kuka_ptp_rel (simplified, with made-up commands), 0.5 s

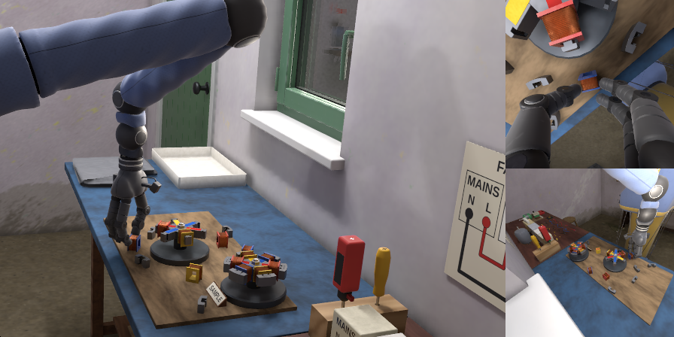R joints 107 -2 -117 119 -58 2 -14, 497 162 51, 0 1 -100, -76 -65 -1, 28, tips 0 -26 177, 15 26 178, -15 23 178. Torso joints 641. Base. Camera 142 -1367 690, 40 88 -27, 92 -39 8

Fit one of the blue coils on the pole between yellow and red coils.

GRIP(0.0)
SET_thumb({thumb_x 0.0, thumb_y 23.4, thumb_z -6.7})
SET_index({index_x 0.0, index_y -20.9, index_z -5.8})
SET_middle({middle_x 0.0, middle_y -11.6, middle_z -5.3})
